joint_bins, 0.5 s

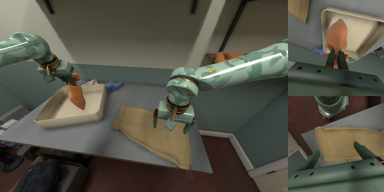R joints 125 30 -115 123 -98 81 -104, 373 -105 202, 0 0 -100, 23 97 0, 110. L joints 115 58 -99 87 113 -93 65, 594 392 280, 38 5 -92, -14 99 0, 12. Torso joints 327. Base. Head 0 40. Camera 155 0 553, 77 0 -64, 0 -100 0

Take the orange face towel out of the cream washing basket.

126 127 127 127 127 126 128 254 154 175 129 210 140 101 168 16 131 128 128 128 128 128
